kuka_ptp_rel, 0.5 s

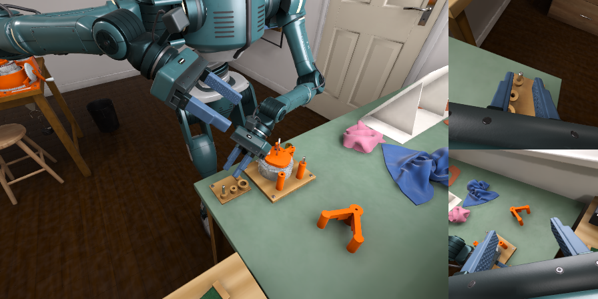R joints 80 92 -75 132 -82 37 -5, 428 -244 368, 61 57 -55, 68 -73 0, 80. L joints 30 9 -70 99 -139 50 -12, 336 -180 100, 12 -76 -64, -99 -15 0, 29. Torso joints 415. Base. Camera 716 -427 570, -65 39 -65, 53 85 -3

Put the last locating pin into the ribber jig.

R: PTP_REL {A1 0.01, A2 -0.01, A3 0.01, A4 0.02, A5 -0.05, A6 0.02, A7 0.07}
L: PTP_REL {A1 -0.41, A2 -2.42, A3 -0.99, A4 -5.50, A5 0.06, A6 -3.17, A7 -2.04}
L: GRIP(20.3)
